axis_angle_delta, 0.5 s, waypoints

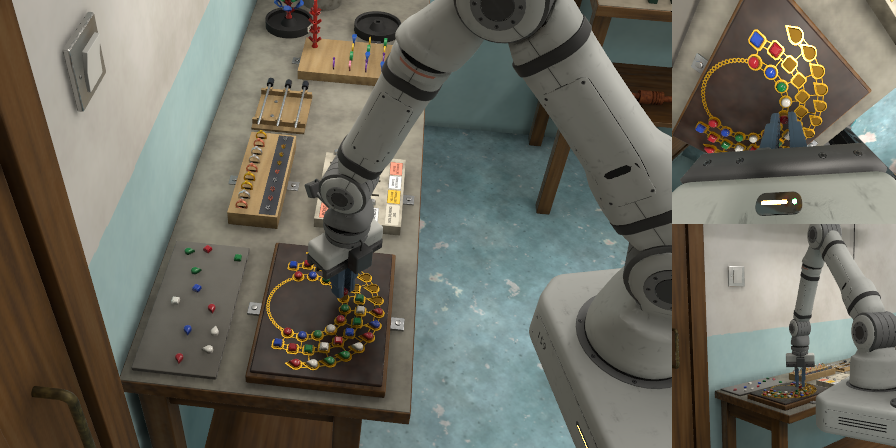R 426 -226 52, 0 -1 -100, -87 -50 1, 12. Base. Camera 597 565 995, -14 -70 -70, -99 16 3

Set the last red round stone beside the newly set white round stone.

position: 0.0 0.0 -1.1; rotation: -0.02 -0.03 1.00 0.1; gripper: 0.0
base: 0.0 0.0 0.0
